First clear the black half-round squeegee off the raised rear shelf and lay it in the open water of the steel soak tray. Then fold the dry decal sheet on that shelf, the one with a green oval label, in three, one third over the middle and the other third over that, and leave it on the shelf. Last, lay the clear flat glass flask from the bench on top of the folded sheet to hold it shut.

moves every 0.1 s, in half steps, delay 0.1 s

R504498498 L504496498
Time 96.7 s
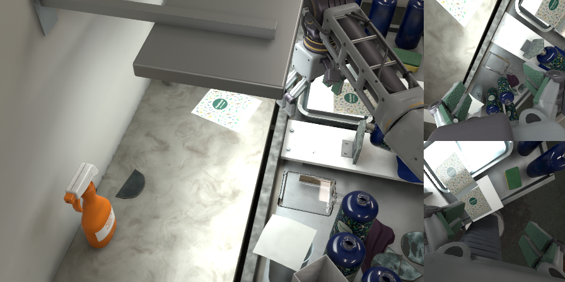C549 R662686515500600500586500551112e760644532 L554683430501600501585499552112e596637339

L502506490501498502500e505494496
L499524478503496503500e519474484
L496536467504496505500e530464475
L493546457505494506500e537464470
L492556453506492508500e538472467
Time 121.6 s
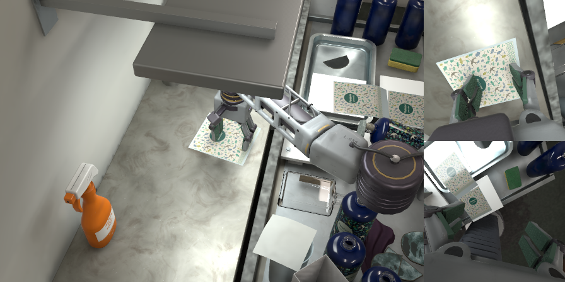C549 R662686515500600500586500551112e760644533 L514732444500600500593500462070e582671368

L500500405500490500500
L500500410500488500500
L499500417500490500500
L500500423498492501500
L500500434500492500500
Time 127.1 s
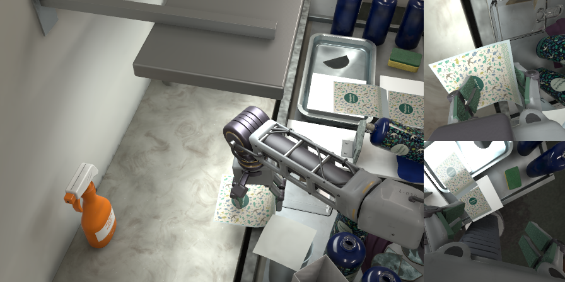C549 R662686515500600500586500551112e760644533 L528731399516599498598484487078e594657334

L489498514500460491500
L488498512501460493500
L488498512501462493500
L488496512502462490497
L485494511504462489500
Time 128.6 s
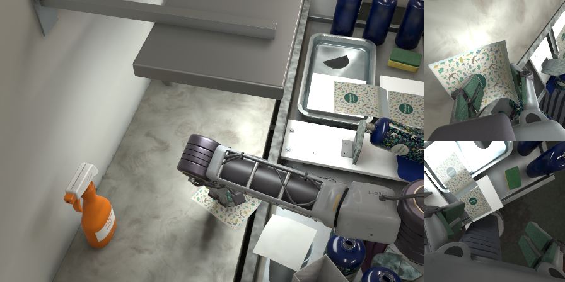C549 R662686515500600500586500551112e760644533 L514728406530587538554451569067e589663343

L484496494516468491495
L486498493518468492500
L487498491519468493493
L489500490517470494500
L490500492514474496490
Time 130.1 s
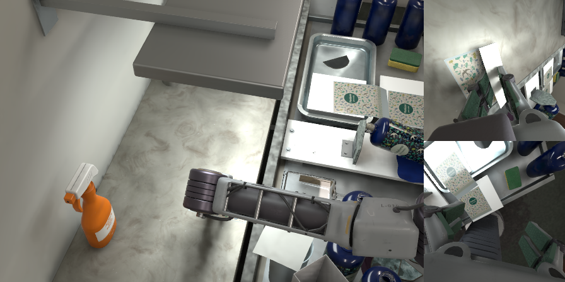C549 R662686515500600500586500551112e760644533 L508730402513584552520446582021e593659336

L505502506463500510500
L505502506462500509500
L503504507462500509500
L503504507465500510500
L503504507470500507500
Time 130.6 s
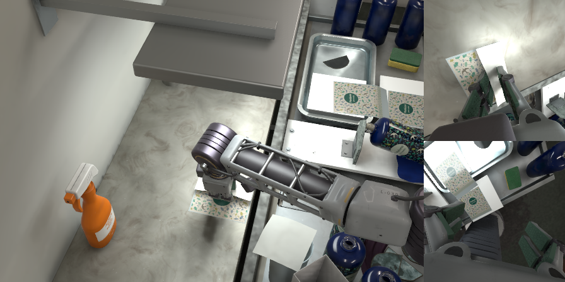C549 R662686515500600500586500551112e760644533 L508731404506598521524478595020e591660339

L505502506478500506504
L505502506486500504500
L504502505490500502508
L503504503490500502500
L503504503490500502500
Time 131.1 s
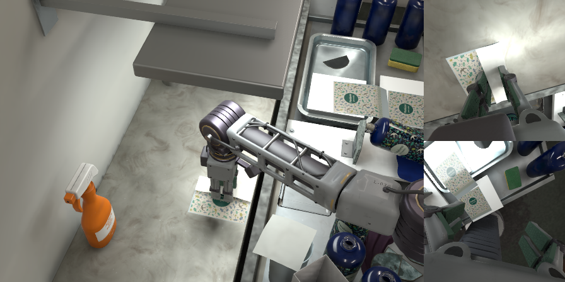C549 R662686515500600500586500551112e760644533 L508731406501600503524497597030e589663343

hold
L503504501496500502500
L504504498498500501500
hold
hold
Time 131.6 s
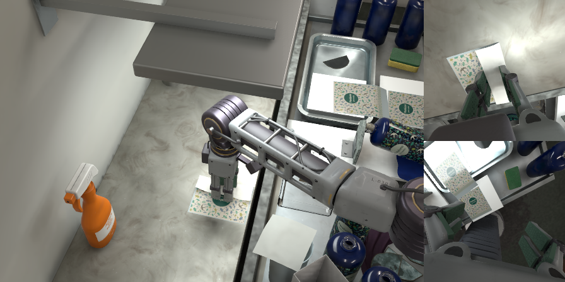C549 R662686515500600500586500551112e760644533 L509731406499600499524502597030e588664344

L505504496498484501500
L508502490498468501500
L509502487498462501500
L509502487498462501500
L508502488497462499500
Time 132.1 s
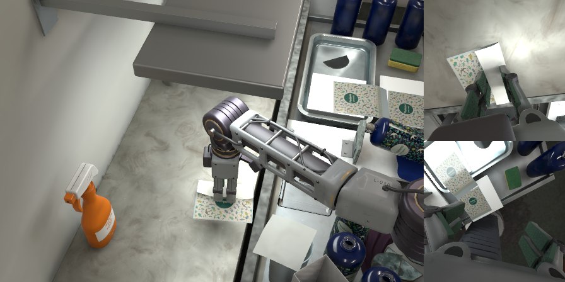C549 R662686515500600500586500551112e760644533 L509731405500600498506502600031e589663343

L508502488497462499500
L508502490498462501500
L510502489498462501500
L509502487499460498500
L508502490499460498500
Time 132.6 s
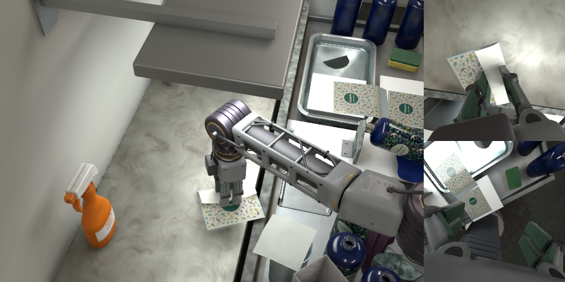C549 R662686515500600500586500551112e760644533 L511731402500600498471502596031e590661341

L508502490498462501500
L508502490497462499500
L508502490497462499500
L508502490497462499500
L513502490499470498500
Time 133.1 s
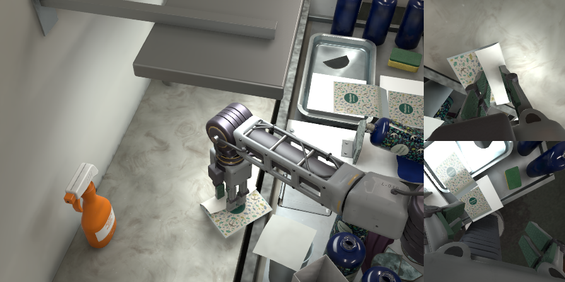C549 R662686515500600500586500551112e760644533 L512731400502600498440503580031e591660339

L520502491499478498507
L524502491497482499500e504500489
L524504491497482499514e503502492
L523504494499482498500e505502491
L522504494499482498508
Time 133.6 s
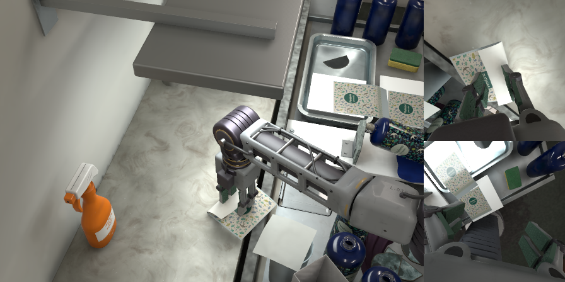C549 R662686515500600500586500551112e760644533 L516731398502600498425503566041e593658336

L523504494499484498500
L524504495499484498507
L524504495499482498500
L524504495499482498508
L524506495499484498500
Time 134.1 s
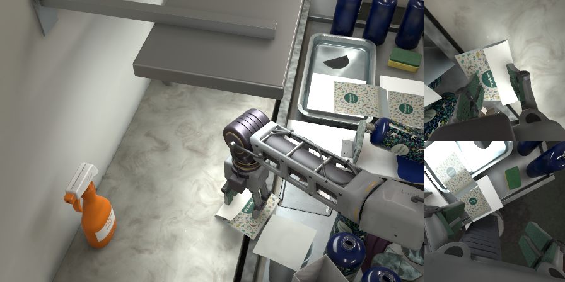C549 R662686515500600500586500551112e760644533 L521732397502600499414502552060e596656332

L524506495499484498508
L527506496498482496500
L525506497498482496507
L525506497499484498500
L526506499499484498507
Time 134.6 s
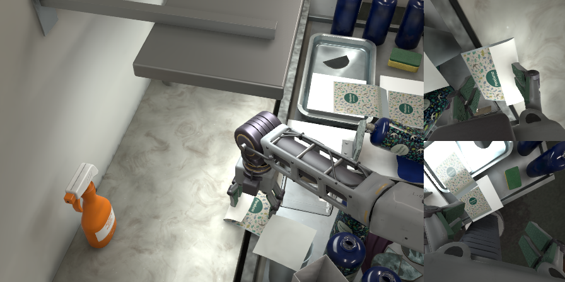C549 R662686515500600500586500551112e760644533 L526732397502600499408502539078e598653329

L526508499498482496500
L524506500498484496507
L517506499498490496500
hold
hold
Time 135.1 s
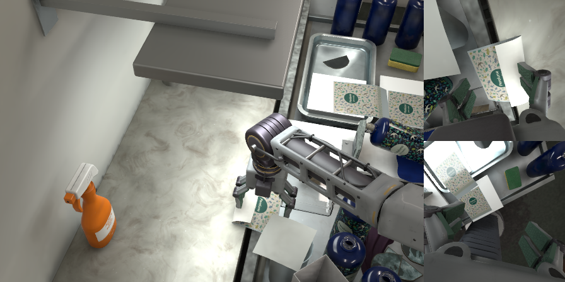C549 R662686515500600500586500551112e760644532 L531734397502600499403502525097e600651327

L504506498501500506500
L502510499503500516500
L502512499505500520500
L500514500506500522500
L499516498506500528500
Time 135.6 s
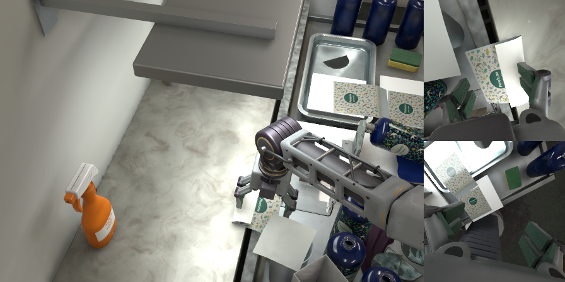C549 R662686515500600500586500551112e760644532 L531735397492600502403491524096e602649324

L499518498508500532500
L499516498509500533500
L497514499509500533495
L496512500509500533500
L496510500507500530492
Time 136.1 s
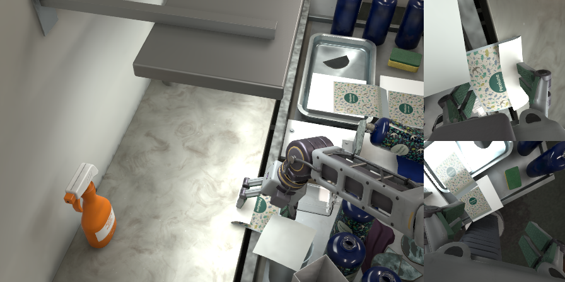C549 R662686515500600500586500551112e760644532 L530739397462592509411461522094e609643319

L498504501506500523500
L500504500504500514492
L500500500500500500500
L504498498497500488500
L504494498494500477500
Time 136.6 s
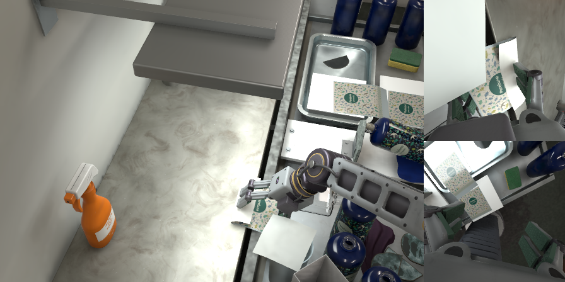C549 R662686515500600500586500551112e760644532 L529740398446583514419445520083e611642318

L504490498491500467500
L504488498489500461500
L504488498488500459500
L504486498490500459500
L502486499490500460500
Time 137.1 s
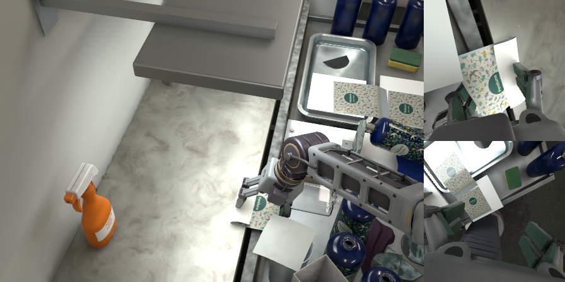C549 R662686515500600500586500551112e760644532 L529736397470595507408470523083e607644321

L500488500490500460500
L500486500489500461500
L498486501489500461500
L496486502490500463500
L498490501494500477495
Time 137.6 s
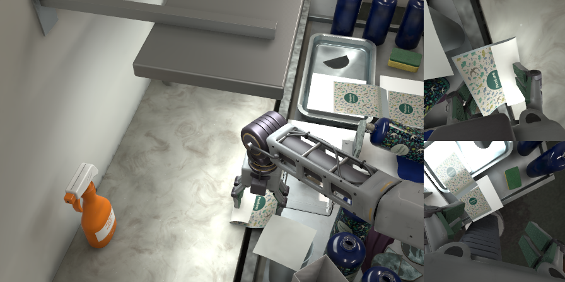C549 R662686515500600500586500551112e760644533 L528732398504600499403504524082e598652330

L502496499498500490500
hold
hold
hold
hold
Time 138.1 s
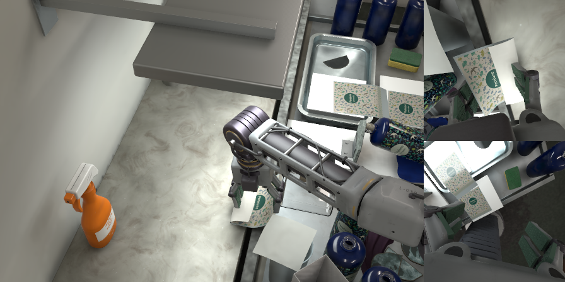C549 R662686515500600500586500551112e760644533 L528731398514599496404515524078e595655334

L498500496498516496500
L492500493497532495500
L487500491497540493500
L487498491497540493500
L487498491496540491500
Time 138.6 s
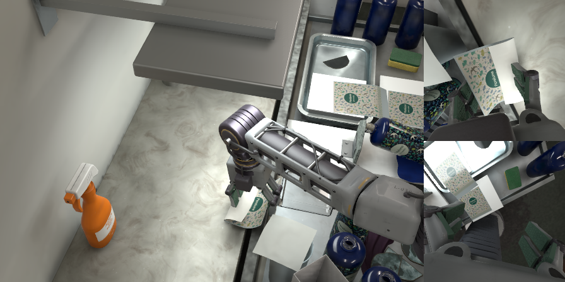C549 R662686515500600500586500551112e760644533 L526731397515599493410517541077e593657336

L485498491494540492500
L484498494494540492500
L484496494492538493500
L483496497492538493500
L484496499490538492497
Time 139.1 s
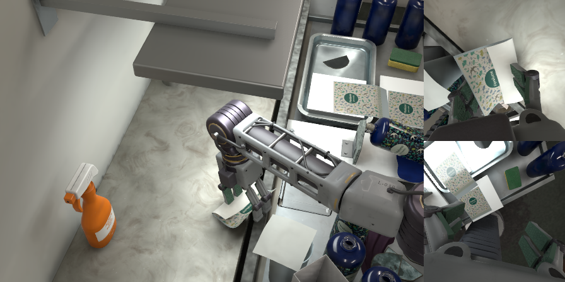C549 R662686515500600500586500551112e760644533 L521730395517597482432525569077e590662342

L482494499488538492500
L482494499488538492500
L483494501486536493500
L484494503484536494496
L485494507481536493500e483516550
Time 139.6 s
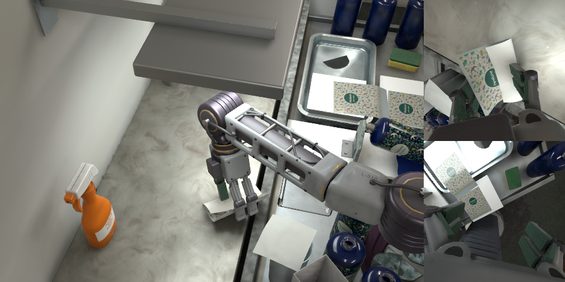C549 R662686515500600500586500551112e760644533 L516729395516594469458535584074e586668350

L485494507480534494496
L484494509480534496500
L486496509481534498495
L489496510479534498500
L492496510479532498495
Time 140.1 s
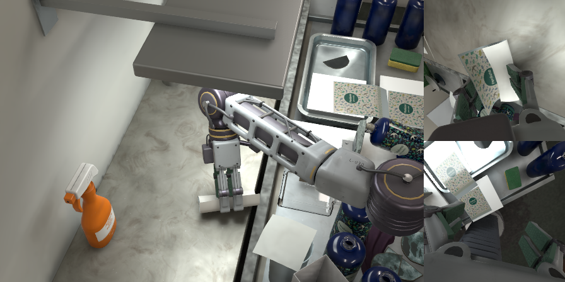C549 R662686515500600500586500551112e760644533 L511728397506586449490551585063e583671359

L492498512480532500500
L493500514481532502493
L495502513482530504500
L497502512484526503492
L500504509490518502500
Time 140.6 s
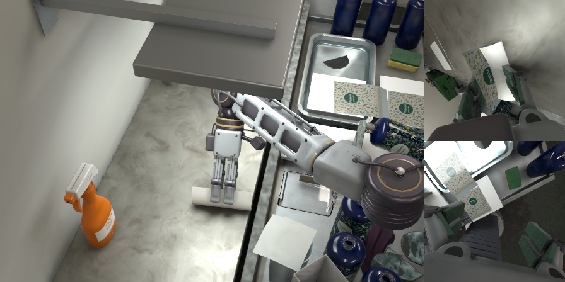C549 R662686515500600500586500551112e760644533 L508728401489576436512565575051e583673363

L503502505494508501492
L504504505498502501500
L504504505504500498492
L503504503510500498500
L502502499516500497492
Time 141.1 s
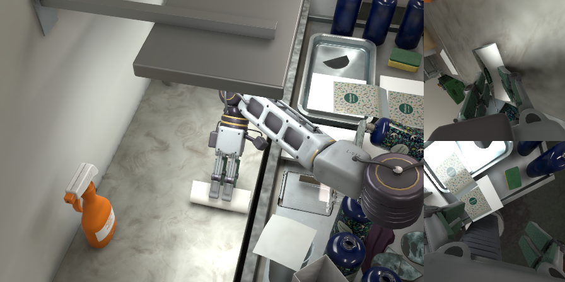C549 R662686515500600500586500551112e760644533 L508729403483573434518568571031e583673364

L503504497526500495500
L502502495533500491495
L501502493537500490500
L500500491537500490500
L500502491538500491500
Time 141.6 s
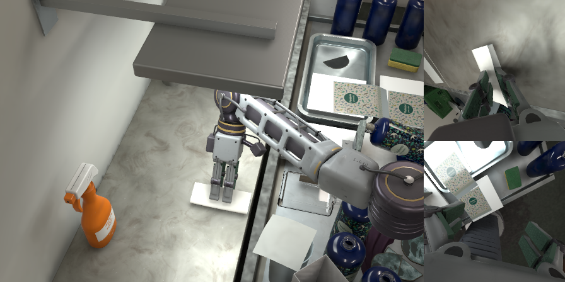C549 R662686515500600500586500551112e760644533 L508730403488587453522549585020e584670356

L500502491538500491500
L502502490537500490500
L501504493535500490500
L500504491530500493500
L501502488524500495506
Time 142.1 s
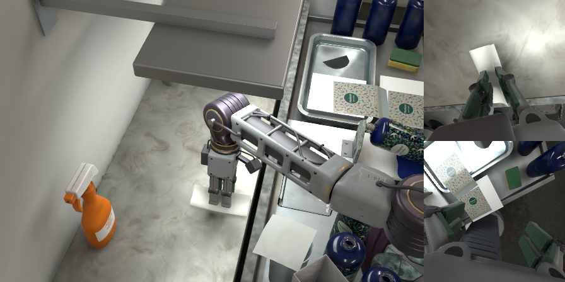C549 R662686515500600500586500551112e760644533 L507731401496599484524516596020e588664346

L499502489514500498500
L500502491508500498511
L502504495507500497500
L503504497510500498500
L503504497508500498500
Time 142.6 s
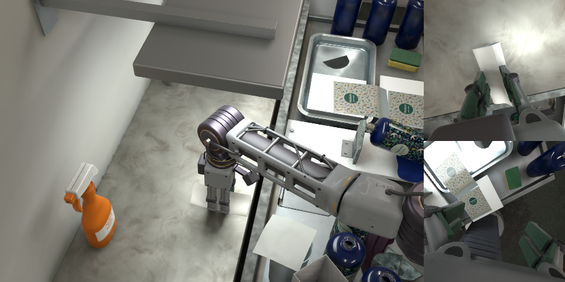C549 R662686515500600500586500551112e760644533 L507731398499600498524502597033e590662342

hold
hold
hold
L488504503
L473504508
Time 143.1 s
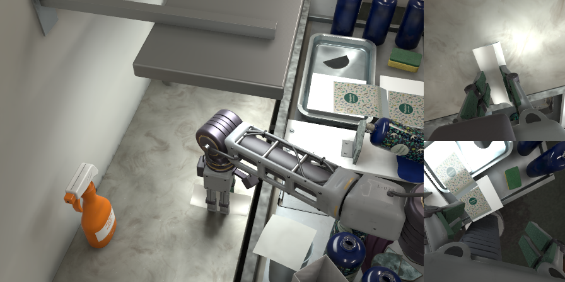C549 R662686515500600500586500551112e760644533 L506731398500600502524498597033e590661341

L465504510
L467504509
L481504507500500500500
L495504503
hold
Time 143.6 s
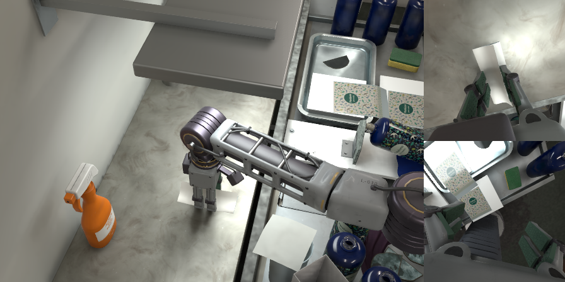C549 R662686515500600500586500551112e760644533 L499732400501600501524498597033e586666349

hold
L507478497
L512454497
L522436499
L535436504500500500515
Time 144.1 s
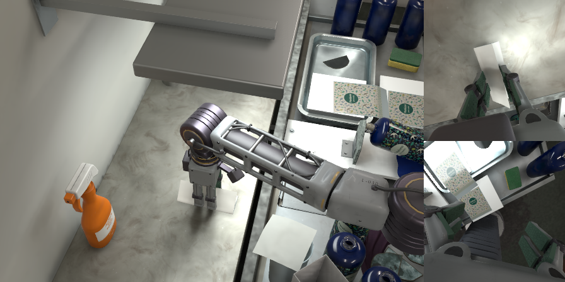C549 R661686515500600500586500551112e760644533 L499728400501600501524498597033e587665348

L558452515
L580474529500500500530
L595492538
L602500543500500500520
L604506544497498499500
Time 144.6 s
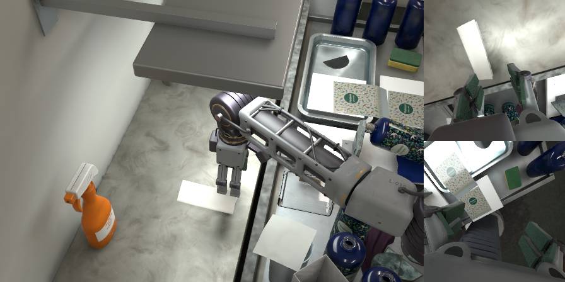C549 R662686515500600500586500551112e760644533 L516718406500600501524499597063e592658337

L604506544499498498523e511494482
L606508544
L604512540499500498521
L602526526
L592536513500500500510
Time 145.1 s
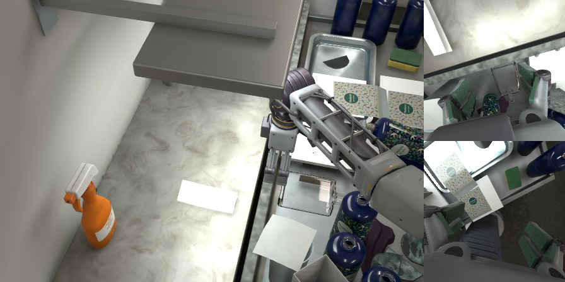C549 R662686515500600500586500551112e760644533 L543721417499600500523500597102e597654331

L571536500502500499500
L548528493
L523516494
L508504498
hold
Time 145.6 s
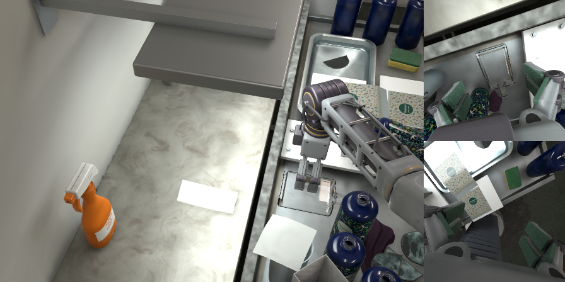C549 R662686515500600500586500551112e760644533 L559729418499600500523500597112e600651327

hold
hold
hold
L505522502
L509550505
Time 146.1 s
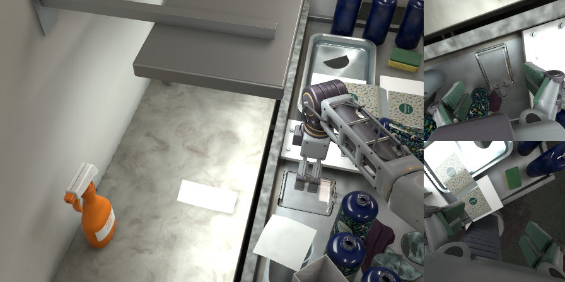C549 R662686515500600500586500551112e760644533 L559729418500600500523500597112e600651327

L511568504
L508572503
L505570502
L504566500
L504554498
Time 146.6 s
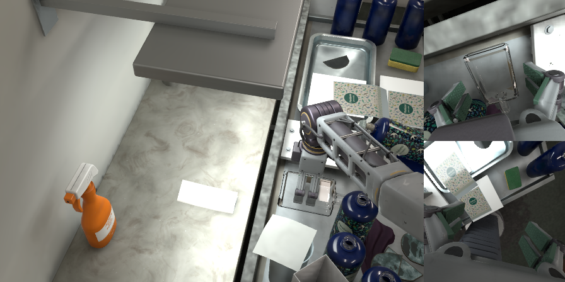C549 R662686515500600500586500551112e760644533 L560747419500600500523500597112e596654331

L504542498
L502520499
L502504499
hold
hold
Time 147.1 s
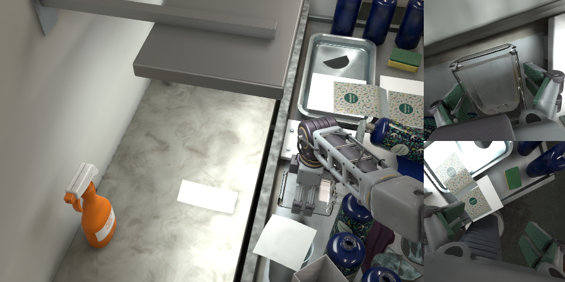C549 R662686515500600500586500551112e760644533 L560757419500600500523500597112e595656333

L502496499500500500468
hold
hold
hold
hold
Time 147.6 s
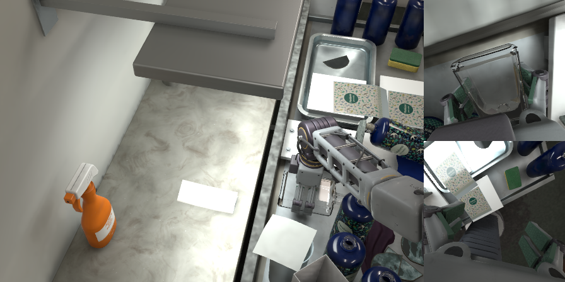C549 R662686515500600500586500551112e760644533 L560757419500600500523500597093e595656333

hold
hold
hold
L504470500
L504442500
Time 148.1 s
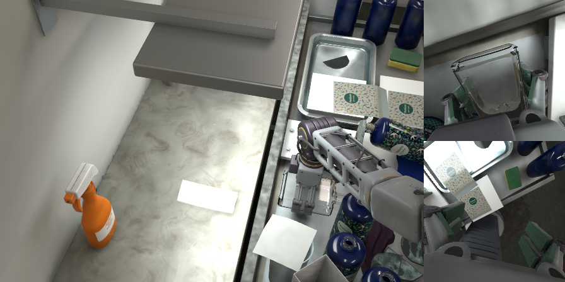C549 R662686515500600500586500551112e760644533 L560757419500600500523500597091e595656333

L502418499
L502404499e511492486
L502400499e512498483
L499400498e510494489
L495404494e506494495
